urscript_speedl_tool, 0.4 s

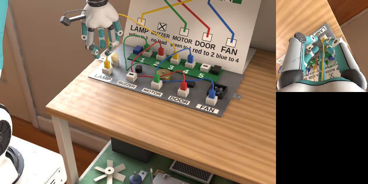R -131 663 1050, 0 100 0, 47 0 88, 39, tips 0 -33 147, 18 -6 147, 14 20 147, -14 20 146, -18 -6 147. Base. Camera 1583, -3 62 78, 100 4 0

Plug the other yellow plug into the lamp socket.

speedl(in_tool([-0.008, -0.160, -0.103, 0.00, 0.00, 0.00]), a=5)
rq_move(192)
set_thumb([0.000, 0.000, 0.000])
set_index([0.000, 0.000, 0.000])
set_middle([0.000, 0.000, 0.000])
set_ring([0.000, 0.000, 0.000])
set_little([0.000, 0.000, 0.000])
set_base([0.000, 0.000, 0.000])
